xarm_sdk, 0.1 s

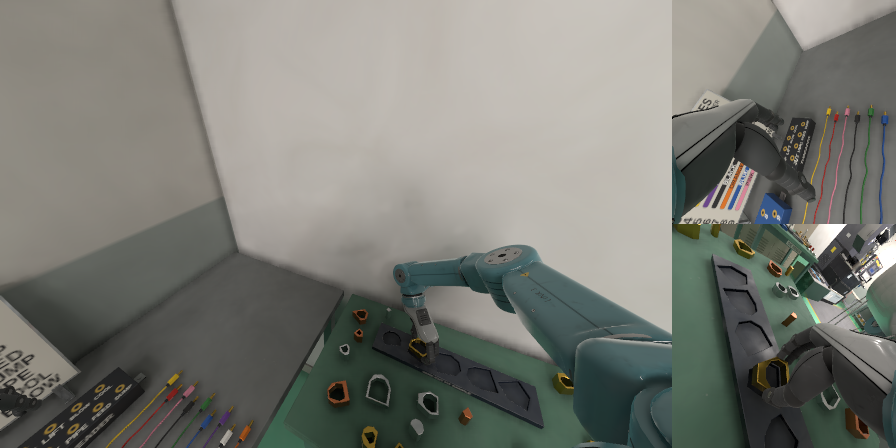R 357 -428 49, 0 -1 -100, -98 21 0, 49, tips 15 12 124, 24 75 125, 6 79 125. L 409 341 257, 0 0 -100, -100 0 0, 96, tips 15 12 123, 21 -106 124, 4 -106 125. Base. Head -25 30. Camera 108 -38 690, 79 -36 -50, -42 -91 0
right.set_servo_cartesian([356.7, -428.3, 48.6, -179.8, -0.4, -102.2])
right.set_gripper_position(437)
right.move_thumb(15.2, 12.3, 124.4)
right.move_index(24.0, 74.6, 125.1)
right.move_middle(6.1, 78.8, 125.1)
left.set_servo_cartesian([408.6, 341.1, 257.0, 180.0, 0.0, -90.0])
left.set_gripper_position(850)
left.move_thumb(15.2, 12.0, 123.1)
left.move_index(21.2, -105.7, 124.2)
left.move_middle(4.1, -106.2, 125.3)
base.move(0.0, 0.0, 0.0)
head.move(-24.9, 30.0)

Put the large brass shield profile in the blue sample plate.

right.set_servo_cartesian([356.7, -428.3, 41.6, -179.8, -0.4, -102.2])
right.set_gripper_position(307)
right.move_thumb(16.2, 34.4, 121.3)
right.move_index(22.7, 63.2, 123.0)
right.move_middle(6.1, 69.4, 123.1)
left.set_servo_cartesian([408.5, 341.2, 257.0, 180.0, 0.0, -90.0])
base.move(-0.1, 0.1, 0.0)
head.move(-24.8, 30.1)
